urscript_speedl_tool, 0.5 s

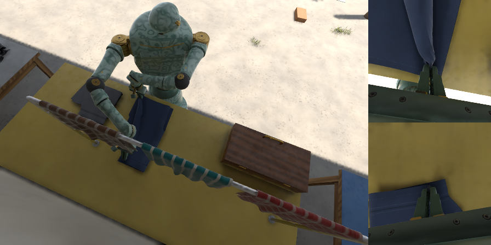R -298 1037 208, -21 82 -53, -92 0 38, 5. L -245 1039 645, 1 100 0, -93 1 38, 4. Base. Camera 1073, 6 92 40, 100 -6 0

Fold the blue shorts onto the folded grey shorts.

speedl(in_tool([-0.001, 0.001, 0.002, 0.00, 0.00, 0.00]), a=5) # right
rq_move(255) # right
speedl(in_tool([0.000, 0.003, 0.005, 0.00, 0.00, 0.00]), a=5) # left
rq_move(252) # left
set_base([0.000, 0.000, 0.000])
